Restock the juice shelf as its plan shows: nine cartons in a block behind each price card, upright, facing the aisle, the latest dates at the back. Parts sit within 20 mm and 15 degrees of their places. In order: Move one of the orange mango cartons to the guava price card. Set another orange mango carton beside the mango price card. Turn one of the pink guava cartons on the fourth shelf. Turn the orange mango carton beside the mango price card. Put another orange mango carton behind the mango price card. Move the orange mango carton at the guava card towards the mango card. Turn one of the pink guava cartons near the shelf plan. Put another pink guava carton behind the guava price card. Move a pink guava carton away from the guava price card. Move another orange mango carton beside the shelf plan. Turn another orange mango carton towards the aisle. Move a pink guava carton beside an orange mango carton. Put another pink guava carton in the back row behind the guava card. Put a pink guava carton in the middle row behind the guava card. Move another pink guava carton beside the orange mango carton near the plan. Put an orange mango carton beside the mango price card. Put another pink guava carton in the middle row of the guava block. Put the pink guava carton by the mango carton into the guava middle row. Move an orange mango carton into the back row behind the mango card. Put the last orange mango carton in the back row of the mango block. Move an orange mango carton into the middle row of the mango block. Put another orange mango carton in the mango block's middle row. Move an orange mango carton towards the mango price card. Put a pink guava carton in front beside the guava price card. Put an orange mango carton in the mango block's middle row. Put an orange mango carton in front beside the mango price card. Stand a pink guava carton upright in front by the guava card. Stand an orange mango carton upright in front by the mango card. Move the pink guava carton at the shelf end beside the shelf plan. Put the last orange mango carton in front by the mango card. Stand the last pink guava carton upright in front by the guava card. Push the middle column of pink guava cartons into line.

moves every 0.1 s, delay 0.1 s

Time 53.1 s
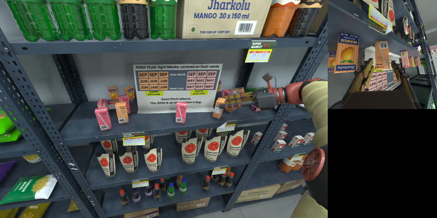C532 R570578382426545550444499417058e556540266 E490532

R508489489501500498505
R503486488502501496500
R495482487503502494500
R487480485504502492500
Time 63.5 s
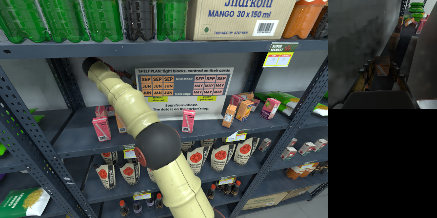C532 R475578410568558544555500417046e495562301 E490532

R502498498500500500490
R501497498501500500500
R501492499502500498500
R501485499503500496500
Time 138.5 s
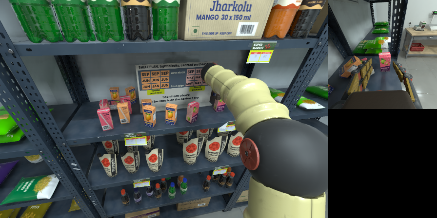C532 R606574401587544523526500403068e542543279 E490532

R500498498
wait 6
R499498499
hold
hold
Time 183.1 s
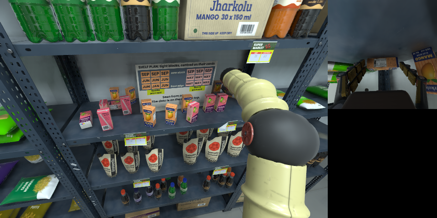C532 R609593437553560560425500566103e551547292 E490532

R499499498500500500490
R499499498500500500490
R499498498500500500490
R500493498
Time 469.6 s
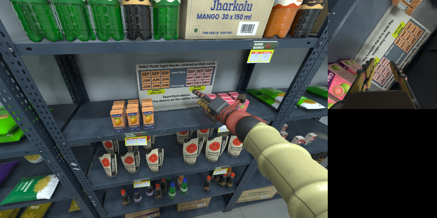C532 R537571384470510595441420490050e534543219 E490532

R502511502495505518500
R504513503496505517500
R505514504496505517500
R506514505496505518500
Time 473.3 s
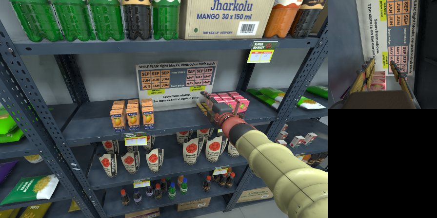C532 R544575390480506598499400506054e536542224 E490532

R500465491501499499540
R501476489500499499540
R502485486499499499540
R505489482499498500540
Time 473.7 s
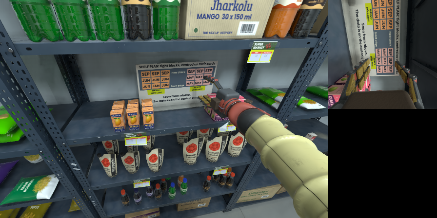C532 R543560386478505597498400505086e534542218 E490532

R508490479500497500537
R509494476500496499500
R510500474500497499500
R514510473
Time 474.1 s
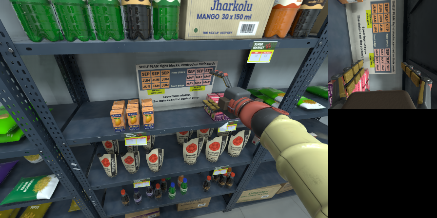C532 R546557377474506596497400506121e529543213 E490532

R516519471499500500500
R515529469498502500500
R512536467498503500500
R508538468499504501500
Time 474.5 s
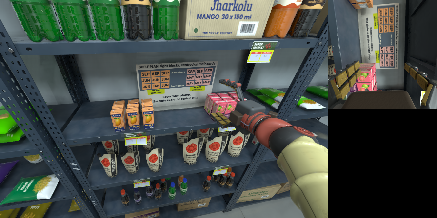C532 R552565365475508596497400507132e519546208 E490532

R505536471499505501500
R503530477500504501500
R503522483500503500500
R502512492499502500500
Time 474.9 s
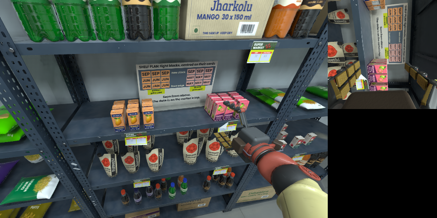C532 R554581353480508598498400508132e509552202 E490532

hold
hold
R502499500
hold
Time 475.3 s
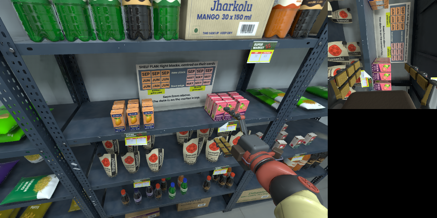C532 R554584351482508598499400508132e508554201 E490532

hold
hold
hold
R502499500
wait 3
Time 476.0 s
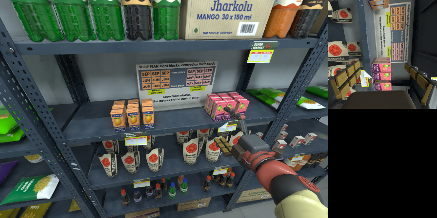C532 R554584351482509598498400509132e508553201 E490532

hold
hold
hold
hold
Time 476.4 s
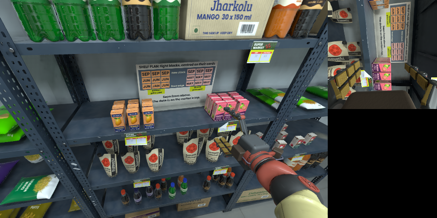C532 R554584351482509598498400509132e508553201 E490532

hold
hold
hold
hold
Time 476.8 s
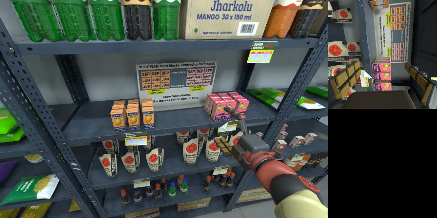C532 R554584351482509598498400509132e508553201 E490532

done
